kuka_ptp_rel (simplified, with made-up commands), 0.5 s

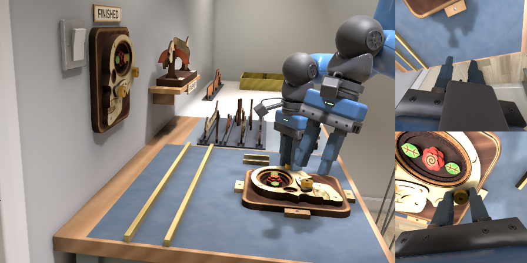R joints -47 14 79 0 -93 -167, 384 105 49, 0 0 -100, 56 -83 0, 31. L joints 28 -14 124 0 -94 -149, 364 363 135, 25 12 -96, -83 53 -15, 31. Torso joints 794. Camera 454 1082 371, 15 -95 -25, -99 -17 3

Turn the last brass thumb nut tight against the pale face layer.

R: PTP_REL {A1 0.07, A2 -0.08, A3 0.10, A4 0.02, A5 -0.02, A6 -0.11}
R: GRIP(19.9)
L: PTP_REL {A1 -0.06, A2 -0.01, A3 0.02, A4 -0.03, A5 -0.01, A6 0.05}
